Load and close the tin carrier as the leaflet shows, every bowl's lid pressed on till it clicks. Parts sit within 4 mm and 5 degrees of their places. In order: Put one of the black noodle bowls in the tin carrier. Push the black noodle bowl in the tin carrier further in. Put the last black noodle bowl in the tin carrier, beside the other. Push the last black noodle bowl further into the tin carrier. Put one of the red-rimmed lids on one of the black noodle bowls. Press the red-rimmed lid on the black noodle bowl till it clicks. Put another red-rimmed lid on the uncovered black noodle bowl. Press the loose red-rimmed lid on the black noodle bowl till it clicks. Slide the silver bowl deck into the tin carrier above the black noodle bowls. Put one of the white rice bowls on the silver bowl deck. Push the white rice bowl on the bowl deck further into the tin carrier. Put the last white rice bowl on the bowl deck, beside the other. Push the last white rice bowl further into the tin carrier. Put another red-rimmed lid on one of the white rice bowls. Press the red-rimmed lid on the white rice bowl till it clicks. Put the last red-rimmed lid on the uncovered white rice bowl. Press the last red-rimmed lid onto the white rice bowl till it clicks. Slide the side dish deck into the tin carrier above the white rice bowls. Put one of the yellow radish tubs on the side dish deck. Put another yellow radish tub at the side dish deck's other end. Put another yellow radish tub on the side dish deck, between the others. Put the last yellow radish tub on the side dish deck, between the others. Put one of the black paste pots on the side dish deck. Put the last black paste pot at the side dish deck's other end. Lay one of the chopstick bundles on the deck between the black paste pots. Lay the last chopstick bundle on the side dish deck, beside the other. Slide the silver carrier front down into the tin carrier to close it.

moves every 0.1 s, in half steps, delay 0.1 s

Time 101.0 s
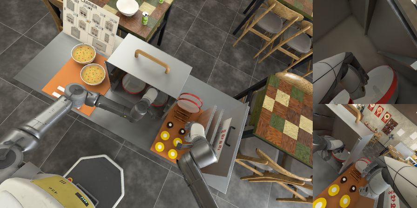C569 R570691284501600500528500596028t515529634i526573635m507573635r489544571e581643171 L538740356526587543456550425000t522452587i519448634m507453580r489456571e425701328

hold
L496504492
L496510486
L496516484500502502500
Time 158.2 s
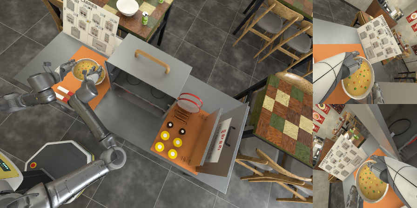C569 R427710372426529561565555552039t530605601i529655605m505665611r481657604e479707252 L426710372589529534545446429040t530396601i529345604m505335611r481343604e332743327

R528488391500498504500 L544486387500506496500m500503503e557510445
R528488393500498504500r502494507 L544486391m500502503r501506507
R530486395502500504500m498498503e536486395 L548488395500508498500
R542486409502504502500 L560486409500512496500
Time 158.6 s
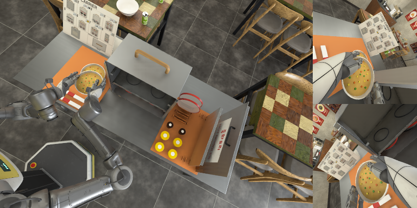C569 R436708350427529562566555551039t530605601i529655605m505665611r481657604e488707231 L434708350590529533544445428040t530396601i529345604m505335610r481343604e343745316

R557486429500508502500m498498502 L575486427500516496500m500502502r501506506e552484483
R573488449500514504500 L593488448498522496500m500502502e548472509
R585488464502520504500 L605488464498528496500r501506507e545460533
R594486472502524502500 L609486470498532496500r501506507e545456539
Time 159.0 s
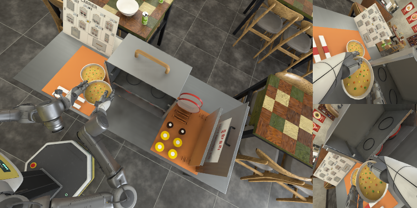C569 R451706336434529569571555544039t530605601i529655605m505665611r481658604e494702211 L450706337593529523536445424040t530396601i529345604m505334609r481343604e354742312

R596484472502524502500 L610484472500532496500m499503504r501507508e545452537
R596484472502526504500 L612484472500532496500e547446539
R596484474502526504500 L613484470500532496500m499504504r501508508e549442537
R594486476502526502500r502493507 L612484474498530496500m500502502e549440533
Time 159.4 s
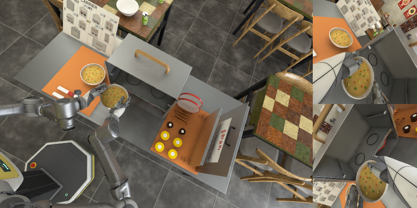C569 R474704331449529581578555530039t530605601i529655605m505665610r481658604e496698199 L473704332596529504520445419040t530396601i529345604m504334610r481343604e363732320

R596484482504526502500 L612484476498530496500m500502502e551432531
R598482490504524502500r502492508 L612482484498530496500m500503504r501508508e551426529
R598482500502524502500 L610480494498530498500r501507508e552422525
R594480506502524502500m499497504 L608480500498528498500e552414523
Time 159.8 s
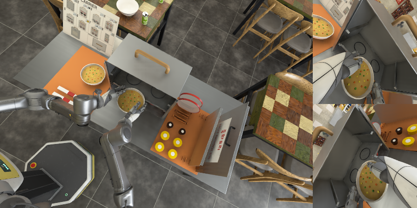C569 R497702327464529589582555515040t530605601i529655605m504666610r481657604e496694193 L496702328594529485504445417040t530396601i529345604m504333609r481344605e373718327

R590480510504522502500r502492509 L602480502498526496500m500504504e552410519
R570480511504516502500 L582480503498520496500e544422509
R546484511504512502500 L558484499498514496500r502507508e534440503
R520488508 L532486495498510496500e522462500
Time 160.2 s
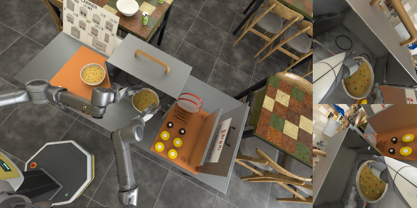C569 R516699328478529593584555503040t530605601i529655605m504666610r481657605e497692195 L515700330591530471492445417040t530396601i529345604m505334610r481344605e383701331

R504492508504502502500 L514490494
R494492506r503492508
L502494490
Rm499497503
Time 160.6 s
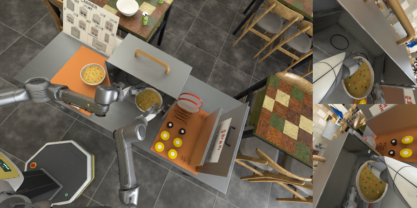C569 R519698329480529594584555500039t530605601i529655605m505665610r481656606e498692196 L518699330590529469490445417040t530396601i529345604m505335610r481344605e385697331

hold
R492496508 L504494492
R496496518r502493508 L508496504
R503498532m499498502 L514498518m499502502
R511502550 L523502536
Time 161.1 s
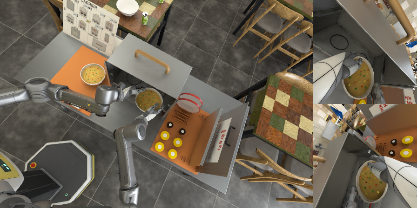C569 R519699329481529594584555500039t530605601i529655605m505665611r481656605e498692197 L518699331590529469490445417040t530396601i529345604m505335611r481344606e386696331

R519506562m499499502 L531504545e520460498
R519506564 L531506545r502507507e522450500
R515506558 L527506542e522456494
R507508544m499498502 L519508528r501507507e518470488
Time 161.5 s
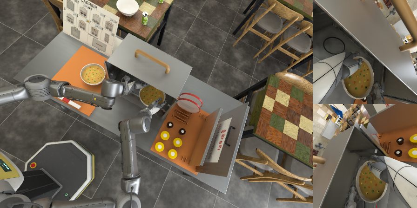C569 R525701340480529594583555501040t530605601i529655605m505667609r481657605e498694207 L524701341590529469489445417040t530396601i529345604m505335610r481343605e388690332

R501510532m499499501 L512510516e518476488
R498510520m499499502 L506508508e514482490
R498506512m499497503 L502506504
R500502502m499498503 L494500502r501507507
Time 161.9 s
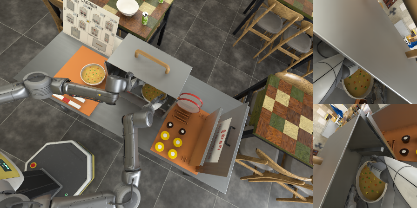C569 R527704346480529594583555501040t530605601i529655605m505667609r481656606e497695213 L527704347590529469489445417040t530396601i529345604m504334610r481344605e390685332

R500498492 L486498502m500502503
R492496482502500500500m499499501r501495505 L476498498r500505505e484522508
R481496472m500499500r501496504 L464498489m500499499r501503503e476532516
R465496461r501497503 L454498475500502498500m500498498r501501502e466534525
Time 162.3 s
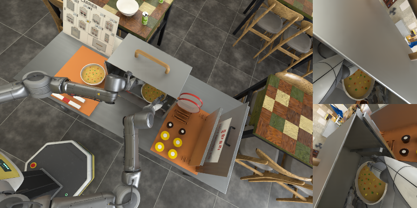C569 R528705344480528594583555501039t530605601i529655605m504664612r482652611e497696212 L525705348590528468488445418039t530396601i529345604m504336613r481348610e388687334

R455498457m501502498 L447498463m500498497r500499500
R449500457500500502500m501503496r499506494 L447500457498502500500r500499500
R447502463498500506500m500504495r498507493e497502468 L453502457496504504500r499496496
R444502473492500510500r498506493e502494482 L461502455492506510500r499496495
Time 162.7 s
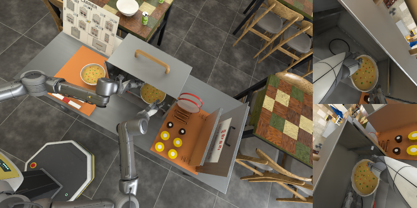C569 R520705336481528594583555501038t530605601i529655605m505663614r483650612e496698203 L515705342590528468488445418040t530396601i529345604m504335610r482348611e380695339

R440502485488500514500e506486498 L467504451488506514500
R440504493486500516500 L475504450484506516500
R446506501484500516500 L483504454484508516500r500499499
R464506511486498512500 L499506466488506514500e518472496
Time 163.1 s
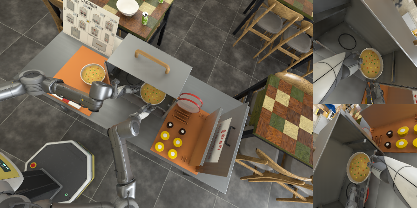C569 R509706332479532592578563496038t530605601i529655605m504663614r481656605e496696201 L509706332587533463491438422040t530396601i529345604m504334610r481344606e378697340

R482506520492498508500 L512506486494504510500e522466496
R504504526 L522506506e524470490
R519504530498500502500 L528502515e526476484
R525498530 L530498521i500501501
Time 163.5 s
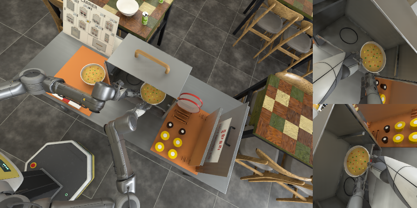C569 R505708335476536590574567492038t530605601i529655605m504663614r481656605e497695206 L511708328583537458493433426040t530396601i529344604m504334610r481343605e381692340

R525498530 L528496521500500500500i501500500
R525496528 L526496522i501501501
R522496524i501499501 L524496520
R518496520 L520496520
